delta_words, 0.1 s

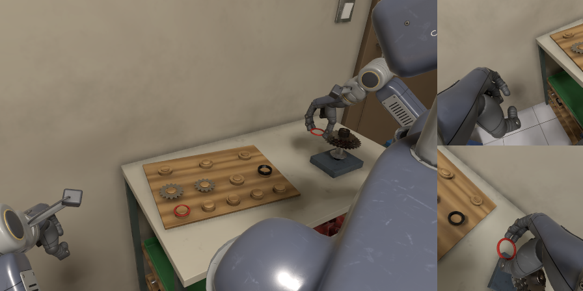R 316 439 859, -2 100 1, -54 -2 84, 38, tips 15 20 124, 24 73 125, 6 73 125, -10 43 56, -22 42 51. L -285 492 446, 21 94 26, 54 11 -84, 11, tips 17 -28 107, 18 -65 108, 6 -44 74, -10 -40 66, -21 -39 60. Base. Camera 1405, 2 51 86, 100 -4 0

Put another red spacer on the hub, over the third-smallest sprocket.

R right 45 up 7 away 26 tipaway 0 close 15t501511498i499494499m500496499r500500500l501499501 L right 0 open 1t500500500i500500500m500500500r500500500l500500500 B500500500
